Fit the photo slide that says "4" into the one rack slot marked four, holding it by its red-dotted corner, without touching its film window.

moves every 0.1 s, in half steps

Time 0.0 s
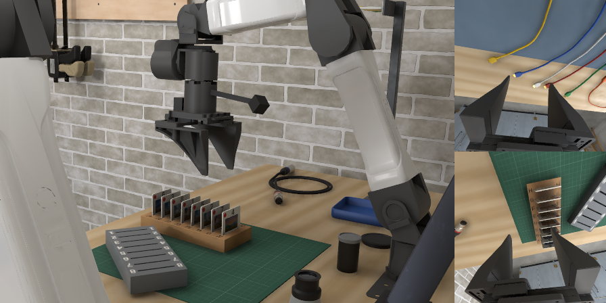C512 R498557487502600498445500416075 L417559363502600499446501416075

R500500500500500500460
R501500496500492500460
R502500487500478500460
R505502482502468499473
R505500477503464501500
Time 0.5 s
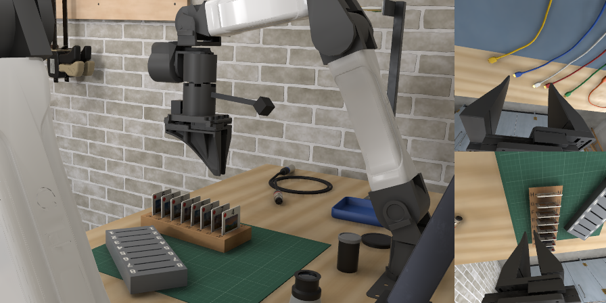C512 R498558485503600499459500409014 L417559363502600499446501416075

R503498478501462502500
R504498480501462502500
R502500480503462501500
R503500478503462501500
R503500478501462502500
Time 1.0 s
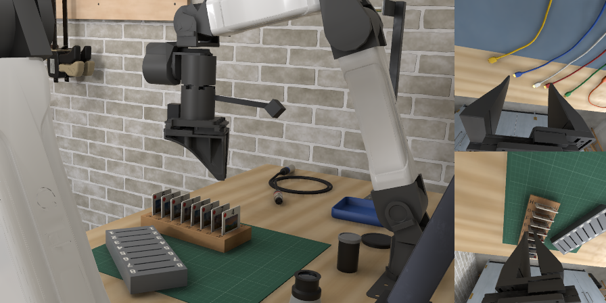C512 R499558479503600500491500400014 L417559363502600499446501416075

R504500480500462500500
R502500480502462499500
R501500479503462501500
R503500478503462501500
R503500478501462502500
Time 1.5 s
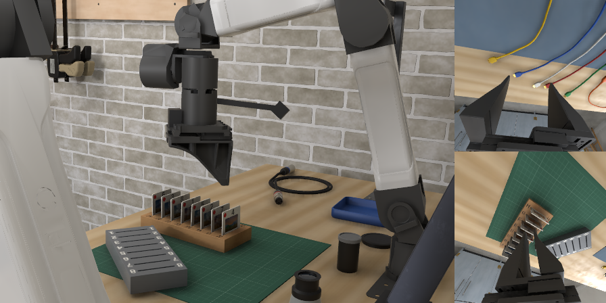C512 R500559473503600501523500403014 L417559363502600499446501416075

R504502480501462502500
R504502480503462501500
R504502480502462499500
R504500480500462500500
R504502480501462502500
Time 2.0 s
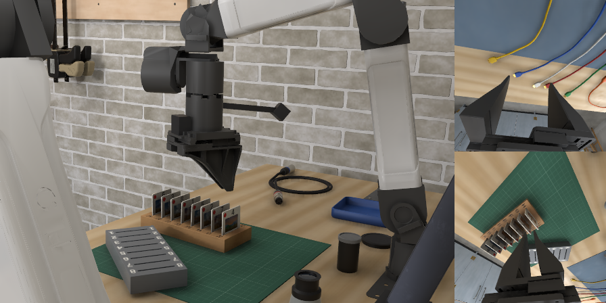C512 R501559468503600502553500415014 L417559363502600499446501416075

R502502480503462501500
R501504479503460501500
R502508480501462502500
R501510485500464500500
R501512491502468499500
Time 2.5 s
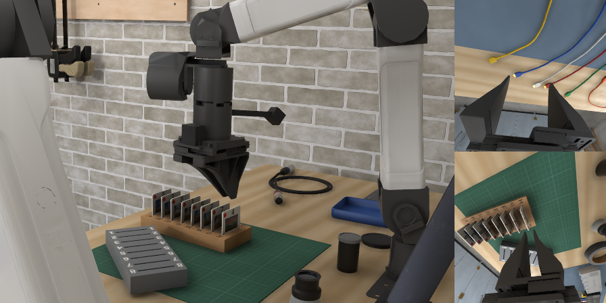C512 R502561464502600503577500436014 L417559363502600499446501416075

R499514496501476502500
R500514500501484502500
R498510501
R500504500
hold
R500498500500500500500
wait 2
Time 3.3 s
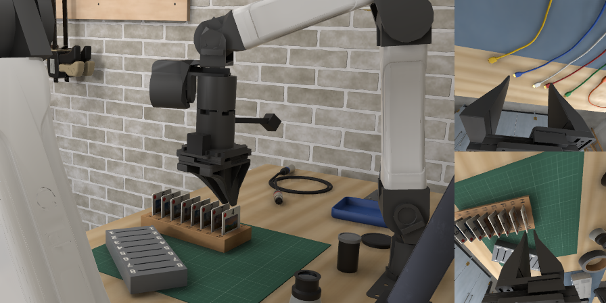C512 R502564464502600503583500444014 L417559363502600499446501416075

R494510506
R491522511500500500500
R494528508499500498500
R499526504
R501520502
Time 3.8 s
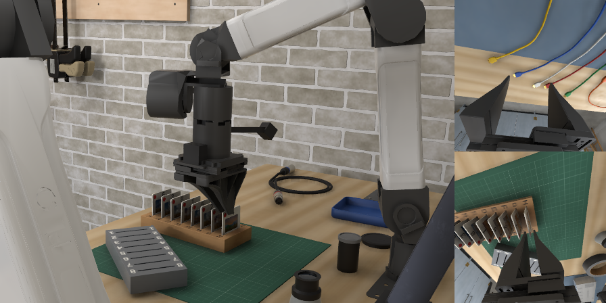C512 R501568465502600503582500443014 L417559363502600499446501416075

R500514500
hold
hold
R501502502
R500502500
R499502498
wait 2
R498502501500500500486
hold
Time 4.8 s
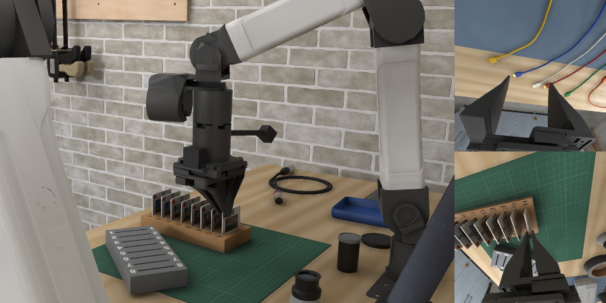C512 R501569465502600503583501444002 L417559363502600499446501416075

hold
hold
R500488500
R500468500
R494442494499504503500
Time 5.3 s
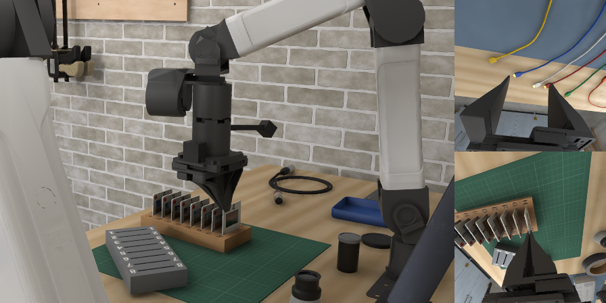C512 R501566465503600503582500443001 L417559363502600499446501416075

R488420489497512505500
R468420479496522508500
R440444463497530509500
R417474451496536508500
R409492447494538508500
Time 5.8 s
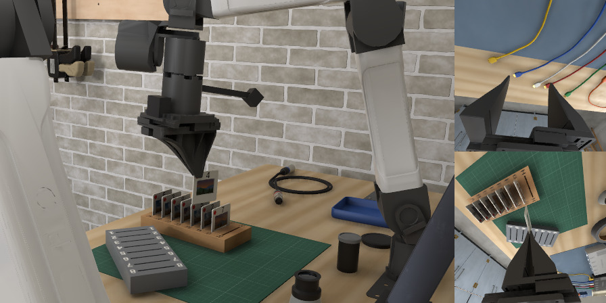C512 R487552457495600501567504426001 L417559363502600499446501416075

R406502450494538508500
R407504452495538510500
R413516457495534510500
R431534463494528508500
R458542476496520506500
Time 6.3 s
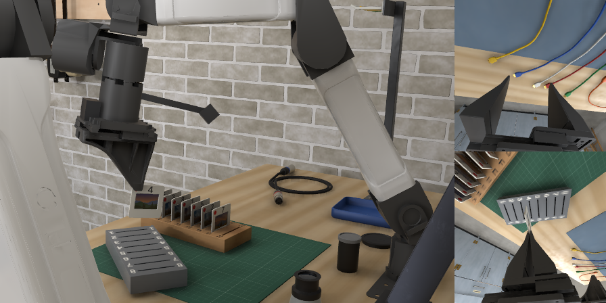C512 R467556447487599499543505410001 L417559363502600499446501416075

R481540487
R494528496
hold
R501504496500500500500
R499500498
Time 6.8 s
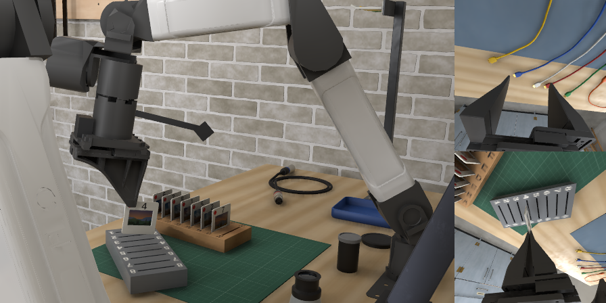C512 R466561447486599499540505409001 L417559363502600499446501416075

R500500500
R499500498500500500500
hold
hold
R499498498
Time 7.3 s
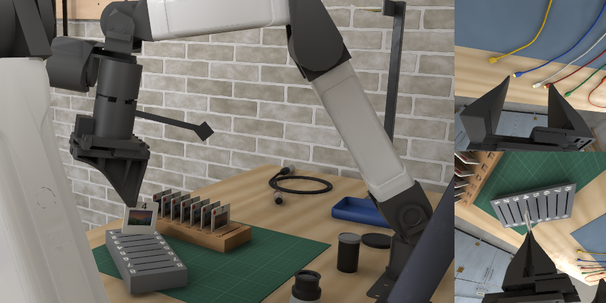C512 R466561447486599499540505409001 L417559363502600499446501416075

hold
hold
hold
hold
hold
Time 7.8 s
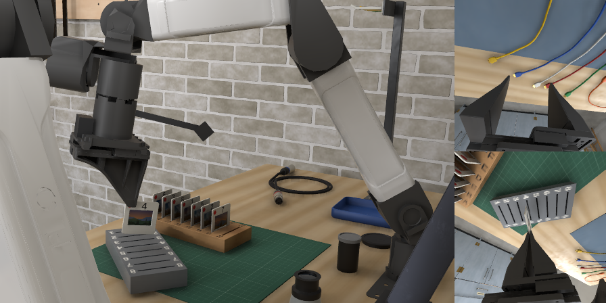C512 R466561447486599499540505409001 L417559363502600499446501416075

hold
R500506500499500498500
R502514499499500496500
R501516497498500494500
R501516497
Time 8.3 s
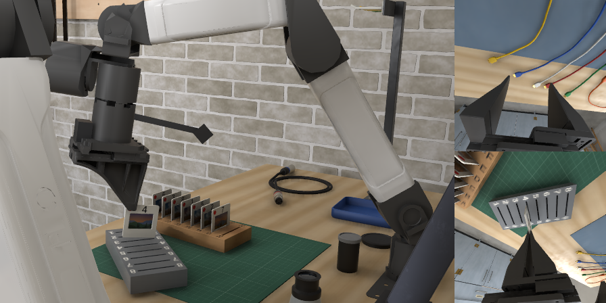C512 R466562447488599498540503408001 L417559363502600499446501416075

R501516497499500496500
R502516499501500496500
R503516501
R503516501499500496500
R502516499498500494500
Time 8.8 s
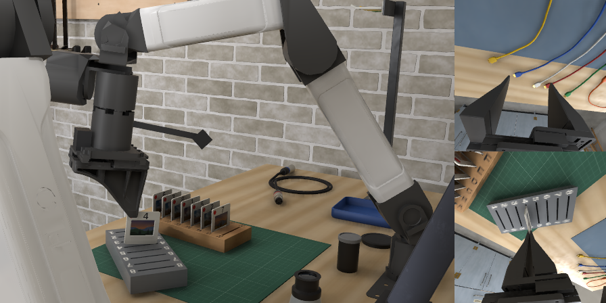C512 R466565447490600498540502409001 L417559363502600499446501416075

R499514498
hold
R502506499
hold
hold
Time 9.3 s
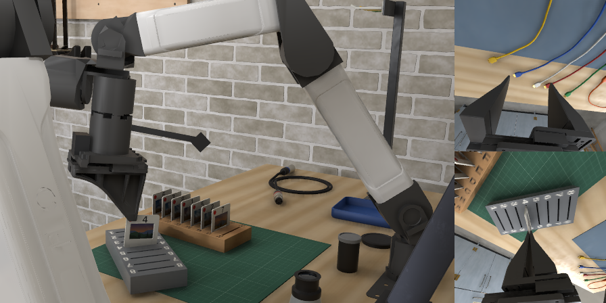C512 R466566447491600499540502409001 L417559363502600499446501416075

hold
hold
hold
hold
R503502503500504500500
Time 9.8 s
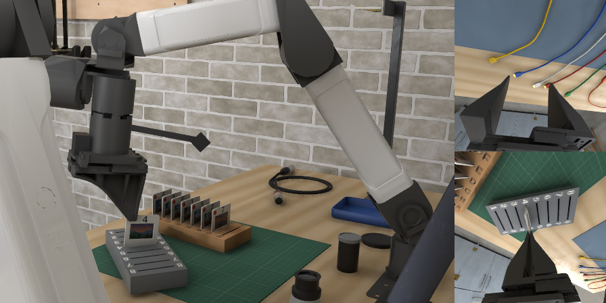C512 R466566447491600499540502408001 L417559363502600499446501416075

R504500505
R503502501501502497500
R501504497504500494500
R497510499506502492500
R496516499507502489500
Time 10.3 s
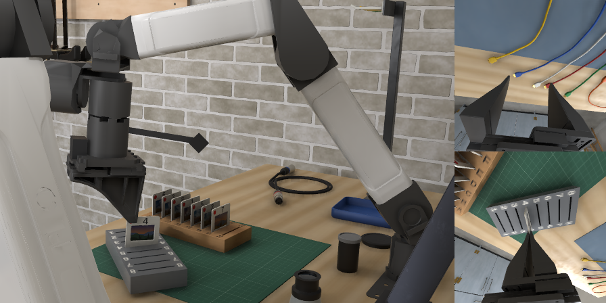C512 R466567447495600501539503408001 L417559363502600499446501416075

R495520497507500489500
R496522499507500489500
R496520499
R498516501503500497500
R500512500
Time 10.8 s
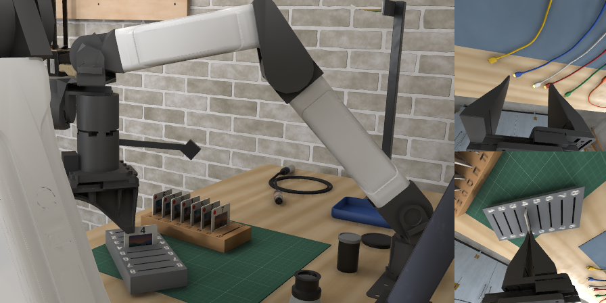C512 R465570446500600505539504408001 L417559363502600499446501416075

hold
hold
R500510500501500497540
R498508501500500500540
R498502501500500500540
R499494498500500500540
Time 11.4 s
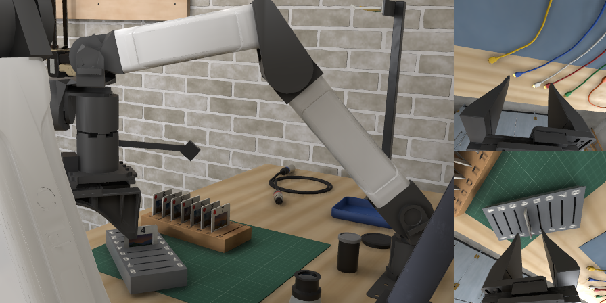C512 R465571446500600504539504408041 L417559363502600499446501416075

R497472499502500506534
R495450497502498512500
R496430499501498516500
R496420499500498519500
R498430501501500516500
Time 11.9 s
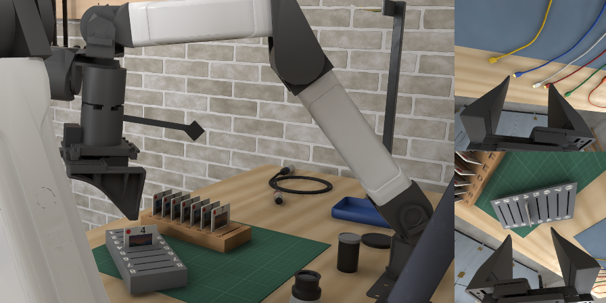C512 R465560446491600505539508408075 L417559363502600499446501416075

R501446497502498512500
R503470501
hold
R501492497501500502500
hold
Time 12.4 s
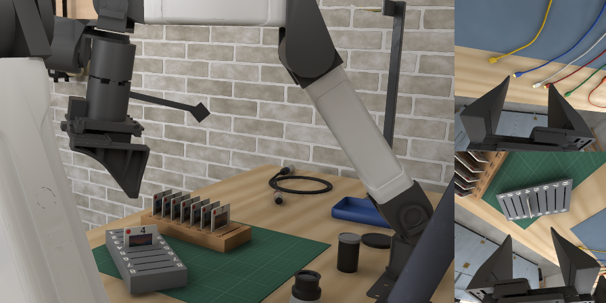C512 R465553446486599505539510409075 L417559363502600499446501416075

hold
hold
hold
hold
hold
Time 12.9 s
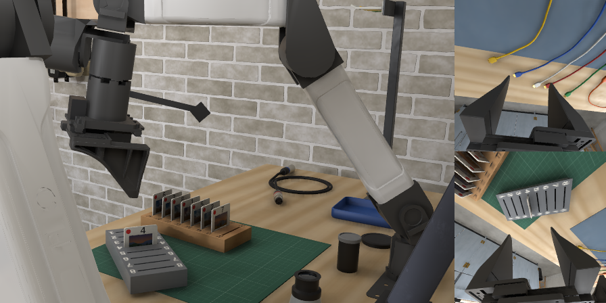C512 R465553446486599505539510409075 L417559363502600499446501416075

done
